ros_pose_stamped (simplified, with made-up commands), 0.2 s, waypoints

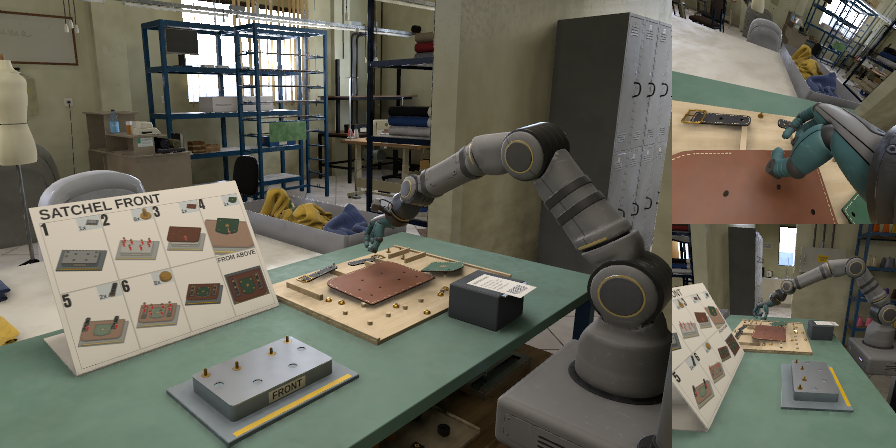R 658 -50 81, 23 31 -92, 84 -53 3, 9, tips 15 24 91, 15 55 91, 5 37 63. Base. Camera -163 855 450, 70 -68 -24, -70 -72 -1
pose: {position: {x: 0.6577, y: -0.0495, z: 0.0809}, orientation: {x: -0.857, y: -0.476, z: -0.180, w: 0.080}}
gripper: {position: 0.0090}
thumb: {thumb_x: 0.0147, thumb_y: 0.0239, thumb_z: 0.0907}
index: {index_x: 0.0149, index_y: 0.0545, index_z: 0.0915}
middle: {middle_x: 0.0049, middle_y: 0.0366, middle_z: 0.0626}
base: {forward: 0.0000, left: 0.0000, turn_left: 0.000}

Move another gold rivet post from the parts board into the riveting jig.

pose: {position: {x: 0.7161, y: -0.0609, z: 0.0784}, orientation: {x: -0.836, y: -0.480, z: -0.244, w: 0.105}}
gripper: {position: 0.0064}
thumb: {thumb_x: 0.0146, thumb_y: 0.0238, thumb_z: 0.0902}
index: {index_x: 0.0159, index_y: 0.0485, index_z: 0.0895}
middle: {middle_x: 0.0049, middle_y: 0.0366, middle_z: 0.0616}
base: {forward: 0.0003, left: -0.0004, turn_left: 0.000}
